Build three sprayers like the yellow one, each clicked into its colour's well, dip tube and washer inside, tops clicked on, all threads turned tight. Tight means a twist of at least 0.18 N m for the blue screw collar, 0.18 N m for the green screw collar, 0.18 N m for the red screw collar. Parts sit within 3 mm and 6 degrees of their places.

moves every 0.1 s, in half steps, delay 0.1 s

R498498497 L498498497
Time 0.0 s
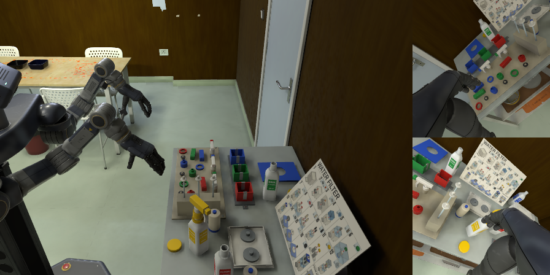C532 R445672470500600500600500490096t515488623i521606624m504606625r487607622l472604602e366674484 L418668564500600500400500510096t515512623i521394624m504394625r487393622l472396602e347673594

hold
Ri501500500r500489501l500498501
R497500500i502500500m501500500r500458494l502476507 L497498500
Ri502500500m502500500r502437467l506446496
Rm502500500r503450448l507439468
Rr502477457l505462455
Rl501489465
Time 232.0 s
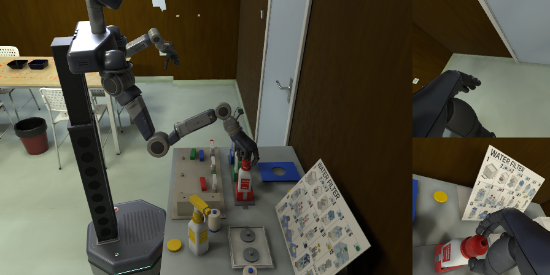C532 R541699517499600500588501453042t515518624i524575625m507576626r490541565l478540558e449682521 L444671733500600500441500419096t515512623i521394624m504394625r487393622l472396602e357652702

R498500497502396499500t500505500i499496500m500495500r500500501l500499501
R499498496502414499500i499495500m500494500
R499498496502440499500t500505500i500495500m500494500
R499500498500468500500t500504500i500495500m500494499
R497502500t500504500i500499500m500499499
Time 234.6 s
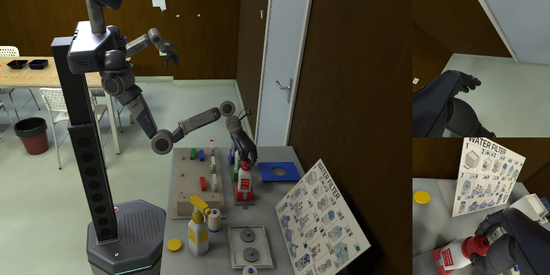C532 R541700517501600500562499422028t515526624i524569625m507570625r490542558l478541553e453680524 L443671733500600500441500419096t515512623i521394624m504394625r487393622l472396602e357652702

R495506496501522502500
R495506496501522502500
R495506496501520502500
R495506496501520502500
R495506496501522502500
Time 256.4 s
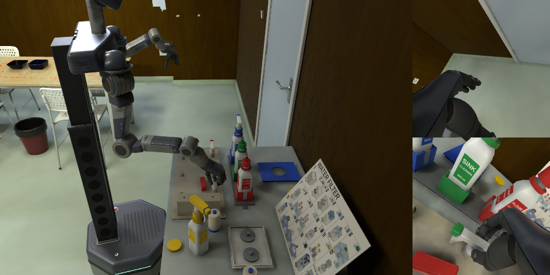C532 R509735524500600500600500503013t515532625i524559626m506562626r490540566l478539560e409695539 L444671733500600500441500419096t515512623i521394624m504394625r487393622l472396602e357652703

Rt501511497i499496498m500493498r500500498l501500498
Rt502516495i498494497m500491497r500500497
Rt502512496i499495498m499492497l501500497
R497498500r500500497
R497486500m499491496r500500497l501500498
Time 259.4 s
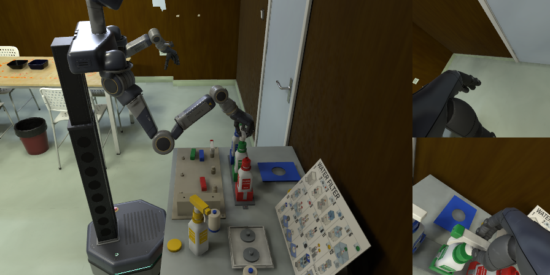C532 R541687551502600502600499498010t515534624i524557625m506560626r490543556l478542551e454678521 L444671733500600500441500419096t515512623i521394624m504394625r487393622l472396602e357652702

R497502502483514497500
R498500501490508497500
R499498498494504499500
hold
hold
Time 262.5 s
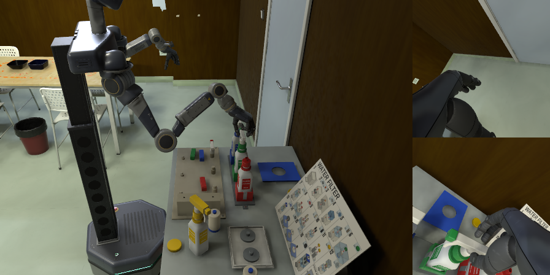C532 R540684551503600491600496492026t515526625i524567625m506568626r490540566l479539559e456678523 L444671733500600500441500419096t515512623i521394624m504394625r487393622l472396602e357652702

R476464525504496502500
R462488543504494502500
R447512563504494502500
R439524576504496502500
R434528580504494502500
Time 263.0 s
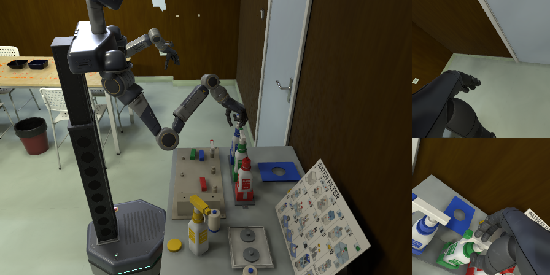C532 R531680563503600495600497496026t515526625i524567625m506568626r490540566l479540559e458677525 L444671733500600500441500419096t515512623i521394624m504394625r487393622l472396602e357652702

R433530581504494502500
R434534580504494502500
R436540576505494504500e475518520
R443554568505494504500
R452570557504494502500
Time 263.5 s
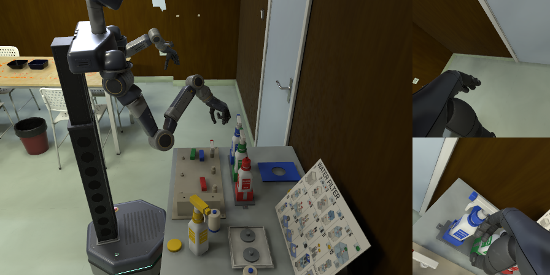C532 R513690585501600499600499501026t515526625i524567625m506568626r490540566l479540559e450684533 L444671733500600500441500419096t515512623i521394624m504394625r487393622l472396602e357652703

R465588540
R478598524
R488596511
R497588502
R499570498
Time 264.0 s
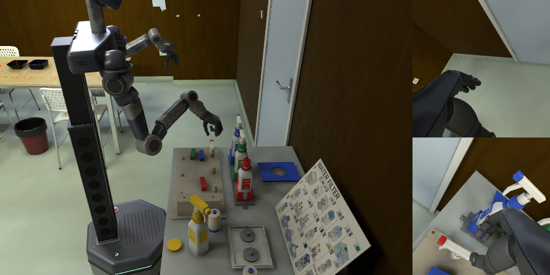C532 R506715594500600500600500503026t515526625i524567625m506568626r490540566l479540559e436690534 L444671733500600500441500419096t515512623i521394624m504394625r487393622l472396602e357652703

R498548497
R498524497
hold
hold
hold
R500514497
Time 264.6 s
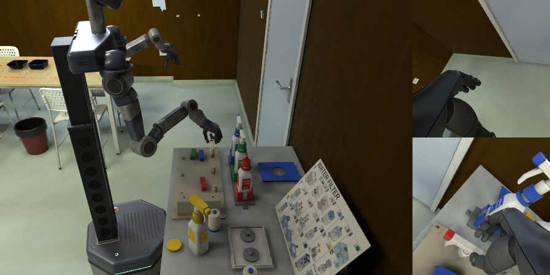C532 R506724594500600500600500503026t515526625i524567625m506568626r490540566l479540559e430692534 L444671733500600500441500419096t515512623i521394624m504394625r487393622l472396602e357652703

R502530496
R499538496
R498540497t500505500i500496500m500495500
R499532498t500506500i500495500e496502495
R499522498i500495500m500494500e501500494
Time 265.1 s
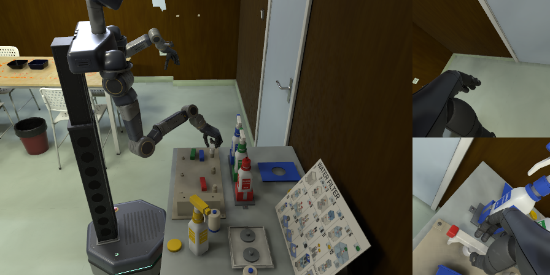C532 R507731594500600500600500503025t515527625i524566625m506567626r490540566l479540559e428693534 L444671733500600500441500419096t515512623i521394624m504394625r487393622l472396602e357652703

R499510498t500505500i500495500m500494500
Rt500505500i500495500m500494500
Rt499500500i500495500m500499500
Rm500500499
Rt500509498i499497499m500495498r500500499
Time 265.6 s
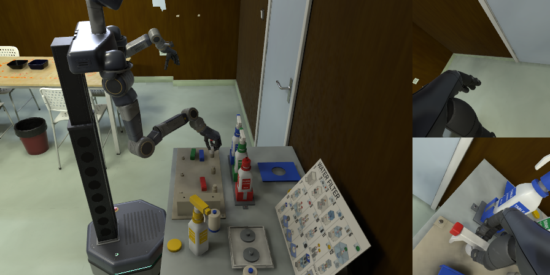C532 R507734594500600500600500503013t515532625i524559626m506561627r490540566l479540559e428693534 L444671733500600500441500419096t515512623i521394624m504394625r487393622l472396602e357652703

Rt502516495i499496498m500491497r500500497l500500497
Rt503518494i499495497m500490496
Rt502515494i499494497m500489495r500500497
Rt502516494i499492497m499487494r500500497l501501498
R497488500l501501498
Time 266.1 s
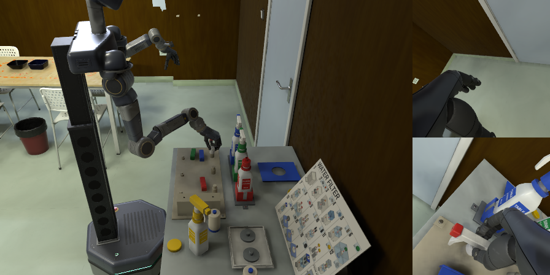C532 R507734593500600500600500503010t515535624i524559625m507562627r490540563l479540557e428693534 L444671733500600500441500419096t515512623i521394624m504394625r487393622l472396602e357652703

R497472500r500500497l501501498
R499456498503500500500t503516495r500500497l500500498
R500442493
R504424482503500500500t502514496i498493498m500490495r500501497l500500498
R510412470t501511496i498495498m500491496l500501498
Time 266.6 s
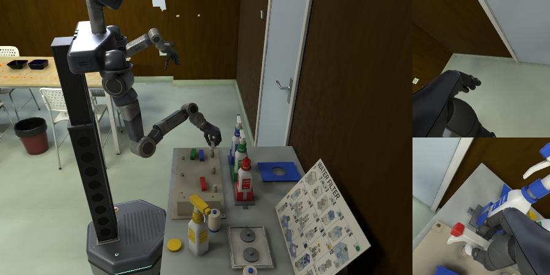C532 R507726593500600501600500503010t516535624i524558625m506560626r490540559l479540553e429692534 L444671733500600500441500419096t515512623i521394624m504394625r487393622l472396602e357652703

R519412454503498500500
R525420440t502514496i499494498r500501499l500501499
R530430429503500500500t501512497i500495499
R531440421503500500500r500501499e526488474
R533444417503498500500r499501499
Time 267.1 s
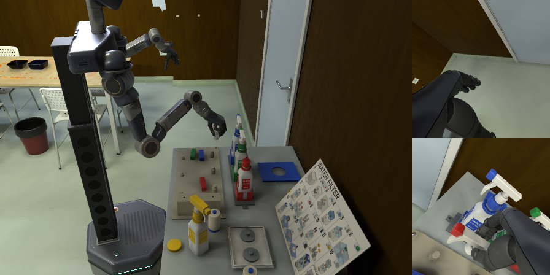C532 R513704581500600503600500504010t516534624i524558625m506560626r490542557l478542551e435690531 L444671733500600500441500419096t515512623i521394624m504394625r487393622l472396602e357652703

R535446415
R535446415
R535446415503500500500
R535446415503498500500
R533448417503498500500
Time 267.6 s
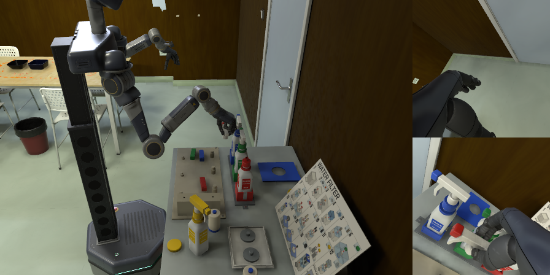C532 R523689558499600505600500505010t516534625i524558625m506560626r490542556l478542551e443686524 L444671733500600500441500419096t515512623i521394624m504394625r487393622l472396602e357652703

R533446417e537466459
R533446417502500499500
R535446415502500499500
R535450418503498500500t502513496i498495498r500501500
R533462419503498500500t502512496
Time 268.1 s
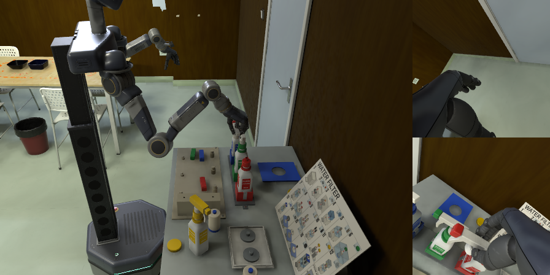C532 R533674536499600507600500506010t516534625i524558625m506560626r490542556l478542551e453676513 L444671733500600500441500419096t515512623i521394624m504394625r487393622l472396602e357652702

R531480423t502514496
R524512438502500499500t502516495i499494498m499490496
R517542455t502517494i499492497m499489495
R509562471
R503566488t501514495i499494498m500491496
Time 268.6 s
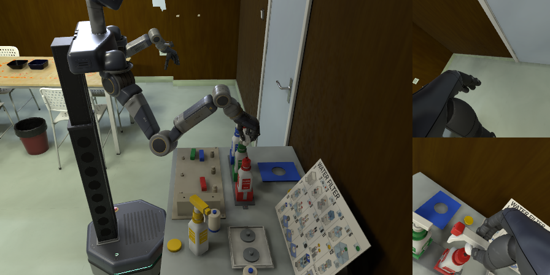C532 R541674518499600509600500508010t516535624i523558625m506560626r490543556l478542551e456671508 L444671732500600500441500419096t515512623i521394624m504394625r487393622l472396602e357652702

R499558496t501512496
R499540498i499495498m500492496
R497520500
hold
hold
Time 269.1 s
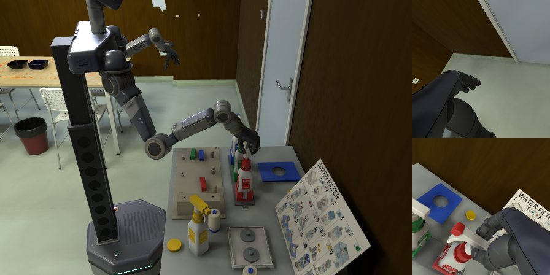C532 R541687516499600509600500507010t516534624i524558625m506560626r490543556l478542551e451677510 L444671733500600500441500419096t515512623i521394624m504394625r487393622l472396602e357652703

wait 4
R497498500
hold
hold
R498500501493504497500e498500497
R498500504485508496500
R496500505479510495500
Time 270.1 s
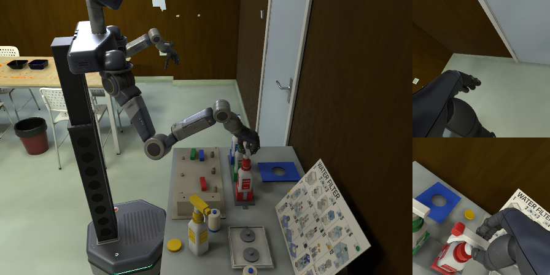C532 R541687517500600505600499505010t516534624i524558625m506560626r490543556l478542551e450677510 L444671733500600500441500419096t515512623i521394624m504394625r487393622l472396602e357652703

R497500507479510495500
R498500504483508497500
R498500501489506498500
hold
Rt500512496
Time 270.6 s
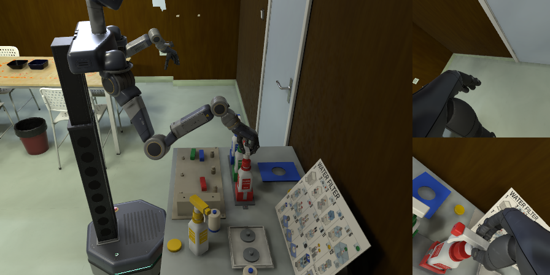C532 R541687517503599490600497498010t516534624i524558625m506560626r490543556l478542551e449679512 L444671733500600500441500419096t515512623i521394624m504394625r487393622l472396602e357652703

hold
hold
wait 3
R499502498
R499512498
R497522500
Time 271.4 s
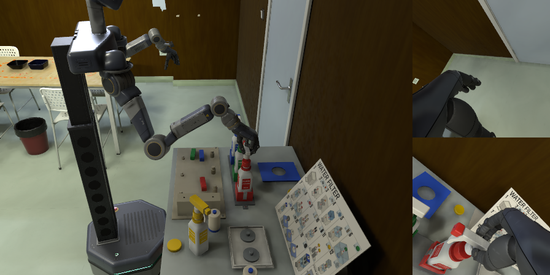C532 R541687517503599490600497498010t516534624i524558625m506560626r490543556l478542551e449679512 L444671733500600500441500419096t515512623i521394624m504394625r487393622l472396602e357652703

R494532499t501514496m500491497
R494536499t501516495i499495498m500490496
R494540499t501518494i499493498m499489496
R493548500501500504500t502519494
R493548500
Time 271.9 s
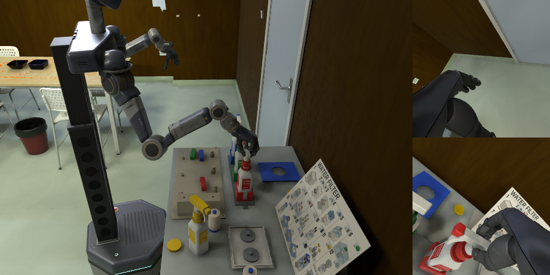C532 R542690517506599490600494498010t515535624i524558625m506561625r490543556l478542551e447680513 L443671733500600500441500419096t515512623i521394624m504394625r487393622l472396602e357652703

R494538499m500489496
R496528498t502512496i499496498m500493497r500499502l500499501
R498518497t501500499i500503500m501500499r500498506l501499502
R500506497t501492500i500508500m501505500l501498507
R500494497t501490501i500509501m501506501r500499507
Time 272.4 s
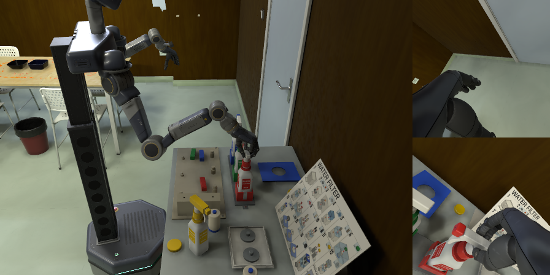C532 R541691517505599489600495498010t514535624i524559625m506562625r490542558l478541552e447681514 L443671733500600500441500419096t515512623i521394624m504394625r487393622l472396602e357652703

R499492498t500490501i500509501r500499505
Ri500503500m500502500l500499502
Rt500499500l500500501
Rt500501500i500499500l500500501
R499496498i500499500
